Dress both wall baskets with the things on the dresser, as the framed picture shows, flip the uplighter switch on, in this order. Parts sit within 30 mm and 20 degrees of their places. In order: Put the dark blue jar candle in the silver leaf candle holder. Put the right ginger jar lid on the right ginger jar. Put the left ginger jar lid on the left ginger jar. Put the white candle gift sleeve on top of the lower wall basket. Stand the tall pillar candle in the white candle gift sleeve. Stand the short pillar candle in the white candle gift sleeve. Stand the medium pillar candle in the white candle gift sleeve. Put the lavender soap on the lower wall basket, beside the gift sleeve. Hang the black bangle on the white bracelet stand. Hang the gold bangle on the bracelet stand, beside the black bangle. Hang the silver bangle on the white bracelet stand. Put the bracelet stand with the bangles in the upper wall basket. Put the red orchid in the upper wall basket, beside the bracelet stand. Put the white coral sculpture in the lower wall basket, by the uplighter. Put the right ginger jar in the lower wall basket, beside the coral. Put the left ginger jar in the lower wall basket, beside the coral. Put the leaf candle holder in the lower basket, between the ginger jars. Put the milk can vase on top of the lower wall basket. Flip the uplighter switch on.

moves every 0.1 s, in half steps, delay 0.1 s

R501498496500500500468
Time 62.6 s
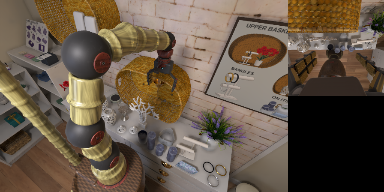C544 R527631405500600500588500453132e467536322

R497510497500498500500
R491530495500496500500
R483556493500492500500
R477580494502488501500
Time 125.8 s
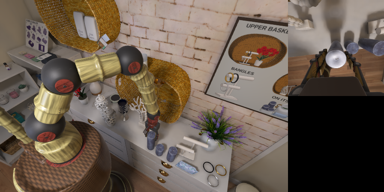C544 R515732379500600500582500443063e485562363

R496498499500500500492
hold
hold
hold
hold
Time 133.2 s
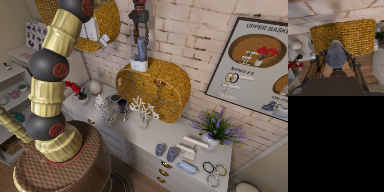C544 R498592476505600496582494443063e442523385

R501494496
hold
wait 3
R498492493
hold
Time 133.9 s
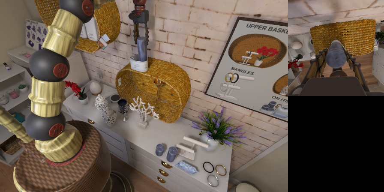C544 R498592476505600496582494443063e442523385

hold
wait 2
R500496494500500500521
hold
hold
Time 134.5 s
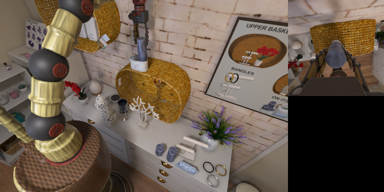C544 R497592476505600497582494443063e441523385

R501494496
hold
hold
hold
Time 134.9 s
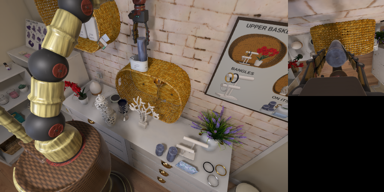C544 R497592476505600497582494443081e442523385

hold
hold
hold
R497476495
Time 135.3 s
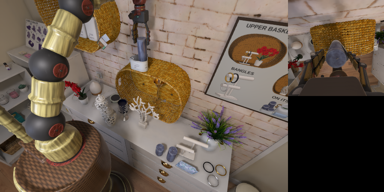C544 R497592476505600496582494443084e442523385

R497454495
R496438493
R493442488500500500504
R487460478500496500500
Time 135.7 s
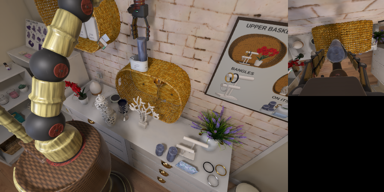C544 R497583475505600497582494443084e441522385

R481484462499490502500
R472514441499484502500
R466530425499480502500
R464546412499478502500
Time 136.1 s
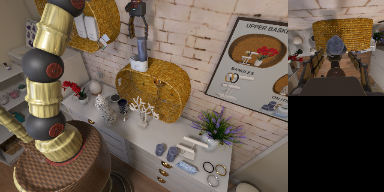C544 R492583467505600497587494450088e438516378

R468554411499478502500
R480568414499480502500
R496578422499484502500
R512586431497484503500
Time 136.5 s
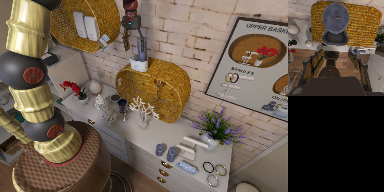C544 R486595449504600498593495464088e430508363

R524588436497482503500
R529590439499484502500
R530590442500486500500
R529590439500488500500
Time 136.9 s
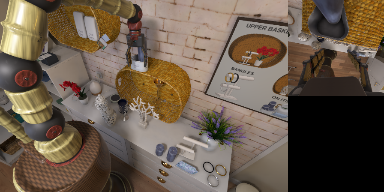C544 R491615437503600497597497475088e431508358

R528590441500490500500
R528590443500490500500
R530592444500490500500
R530592444499490502500
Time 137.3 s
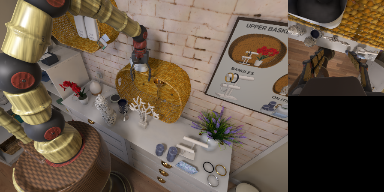C544 R497634426502600497598497483088e436511357

R530590444500490500500
R530590444500490500500
R530592444500492500500
R530592444502492501500
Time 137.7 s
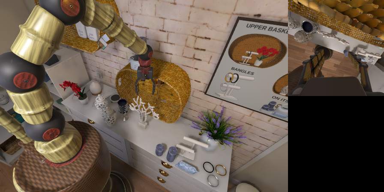C544 R504654415501600497599499490088e444516359

R528592443502490501500
R528590443501490498500
R530590444501492498500
R529590446501492498500
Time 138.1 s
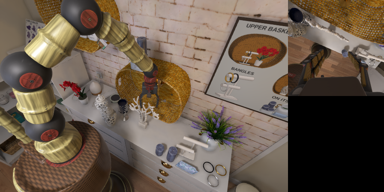C544 R511674403500600498600499496088e454524361

R529590446500492500500
R527592445500490500500
R529590446501490498500
R529590446501492498500
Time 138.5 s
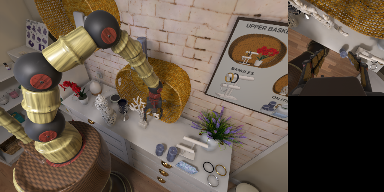C544 R517694392499600499600501503088e466535361

R527590445501492498500
R527592445501492498500
R529590446501492498500
R529590446501490498500
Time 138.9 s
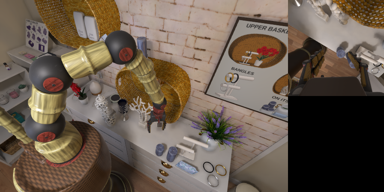C544 R524713381499600499600501509088e479548359

R527590445501490498500
R526584449501492498500
R524574457501494498500
R519556468501494498500
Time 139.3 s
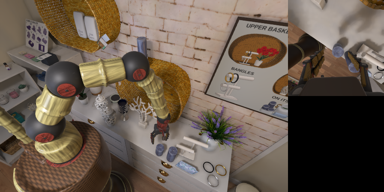C544 R530732370499600500599501515088e490564355

R511536476501496498500
R506516487
R499502496
hold
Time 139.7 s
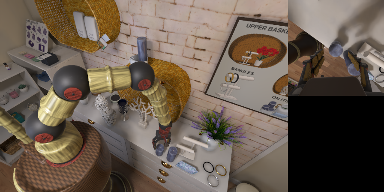C544 R533740366499600500598500517088e495572352

hold
hold
hold
R498496501
R495496503
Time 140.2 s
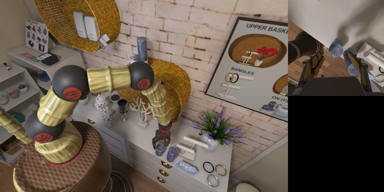C544 R532740366500600500598500517088e495572352

hold
hold
hold
R496512499
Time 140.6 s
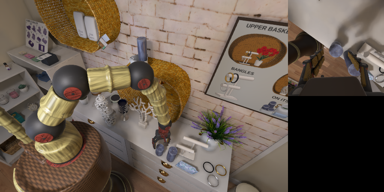C544 R532740366500600500598500517088e495572353

R496528499
R494540498
R498538501
R498532499
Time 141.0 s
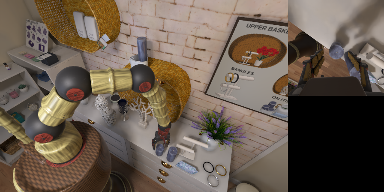C544 R532745366499600500598501517088e496577353

R498524499
R498512499
hold
hold
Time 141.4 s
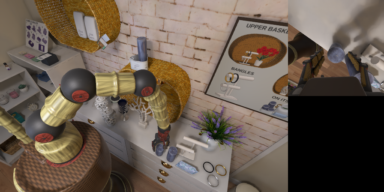C544 R532751366499600500598501517088e498582354

hold
R496496499500500500469
hold
hold
hold
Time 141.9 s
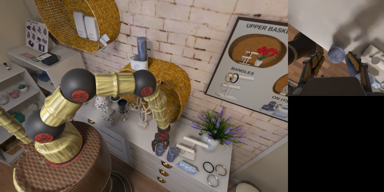C544 R532751366500600500598500517088e498582354

hold
hold
hold
hold
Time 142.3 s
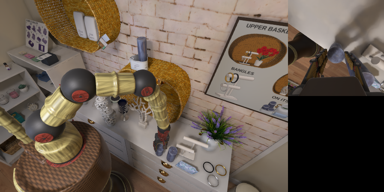C544 R532751366500600500598500517063e498582354

hold
R498496499500500500493
hold
R499496498500500500504
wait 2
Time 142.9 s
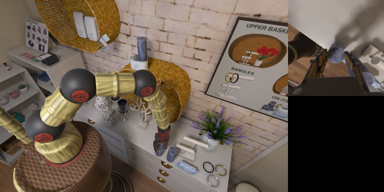C544 R532751366500600500598500517063e498582354

hold
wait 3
R496474499
R496448501
R497418503
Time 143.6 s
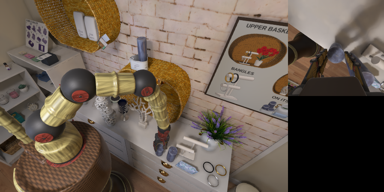C544 R531750366499600500598501517063e497581354

R494398507
R491388516502498501500
R486386529502496501500
R481390538504496501500
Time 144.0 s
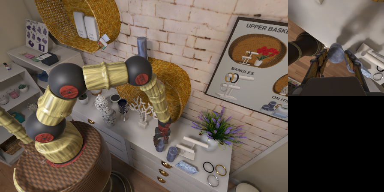C544 R531731368500600500598500518063e491565353

R482390543
R482392545503498503500
R482390545503496503500
R480390544503496503500
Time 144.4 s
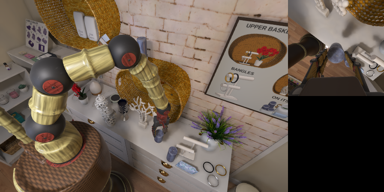C544 R528709376499600502598500520063e481547354

R482390545504496501500
R482390545504496501500
R482390545
R482390545503498503500
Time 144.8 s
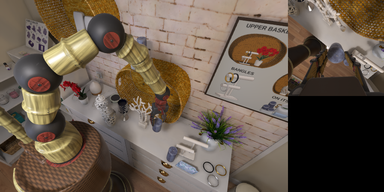C544 R524688386498600504597501523063e469533354

R480390544503496503500
R482390545503496503500
R482390545503498503500
R480390544503498503500
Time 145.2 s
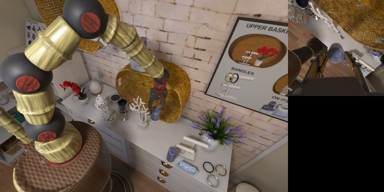C544 R520666395497600506597502525063e458522352

R480390544504498501500
R480390544504496501500
R480390544
R482388545504498501500
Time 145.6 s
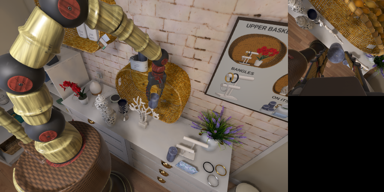C544 R517645404495600508596502526063e448514350

R482390545503498503500
R482390545503498503500
R482390545504498501500
R480390544504498501500
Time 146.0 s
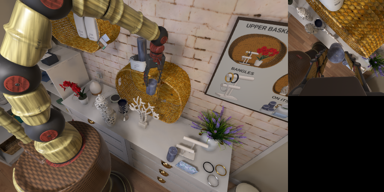C544 R513623413494599510596503528063e441509348

R480392542504498501500
R480392544505498503500
R481396549505500503500
R479406561507504504500
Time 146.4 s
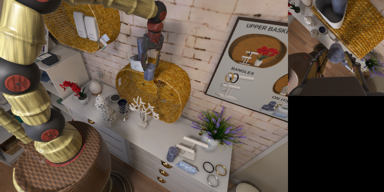C544 R509601423493599512596503529063e436506347

R477422577509506505500
R475444584511510505500
R477468585511512505500
R481484570511512505500
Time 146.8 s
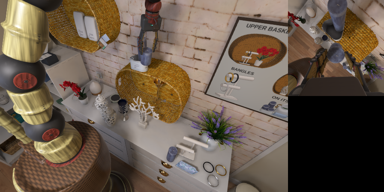C544 R505585438490598517597505525063e436506352

R487492546510510503500
R493496519
hold
hold
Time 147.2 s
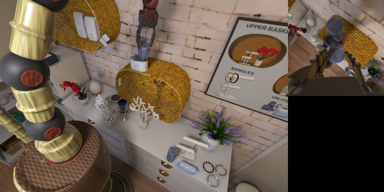C544 R502584449490597523598506519063e437507355

R499496496
hold
hold
R500498500
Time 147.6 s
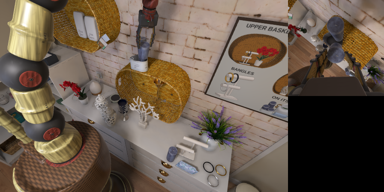C544 R502584449490597523598506519063e437507355

hold
hold
hold
R495504505
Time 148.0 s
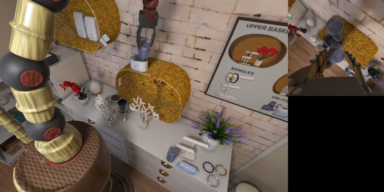C544 R503584449490597523598506519063e437507355

R491512516
R490518520
R491514518
R493510511
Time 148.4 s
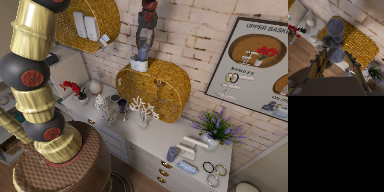C544 R502587452490597523598506519063e438508357

R495508503
R497506497
R497506495
R500506494
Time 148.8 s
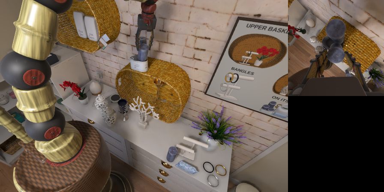C544 R501590454490597523598506519063e438509358

R501506496
R498502501491500495500
R493500511482502491500
R487502517477502486500
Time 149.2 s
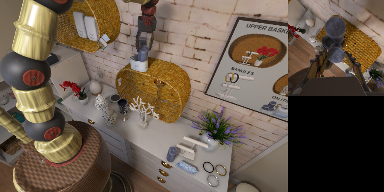C544 R501592454490597521598506519063e438509359

R484504521475500485500
R484508521475500485500
R487508519477502486500
R491504510486502490500
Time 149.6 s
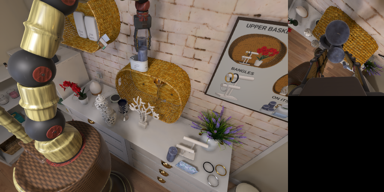C544 R499594458501600503598498518063e438512368

R496498501495500497500
hold
hold
R502496494
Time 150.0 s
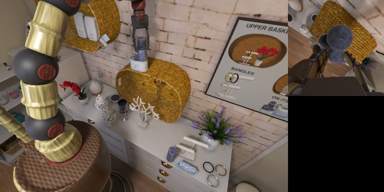C544 R497595460505600496598495517063e437514372

hold
R501498496
hold
R500496494
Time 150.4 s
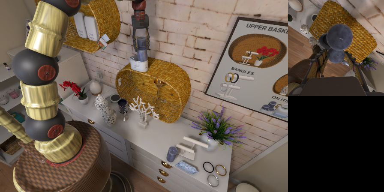C544 R498595460505600497598495517063e437514372

hold
hold
hold
R501512496
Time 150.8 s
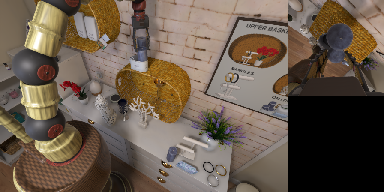C544 R497595460505600497598495517063e437514372

R501528496
R502542494
R503544495
R503544495
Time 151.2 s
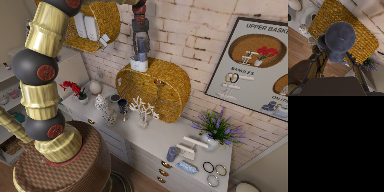C544 R498601459505600497598495517063e438515372

R502538494
R502526494
R502516492
hold
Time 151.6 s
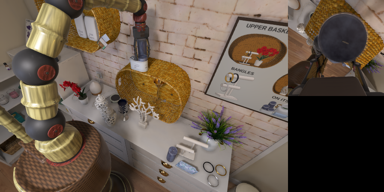C544 R498610459505600497598496517063e439516373

R500500494
hold
hold
R501496496500500500515
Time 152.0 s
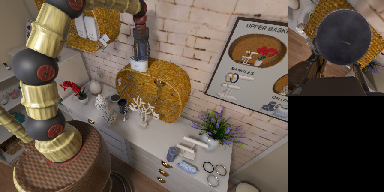C544 R498611459505600497598495517063e439516373

hold
hold
hold
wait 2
R499498496
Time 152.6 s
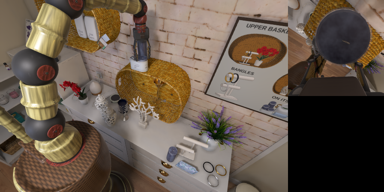C544 R499611459505600497598495517075e439516373

hold
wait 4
R499494496
hold
hold
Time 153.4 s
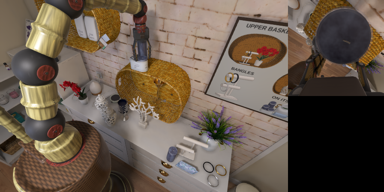C544 R498611459505600497598495517078e439516373

hold
R499478498
R499462498500500500510
R497464487500502500500
R498486468500504500500
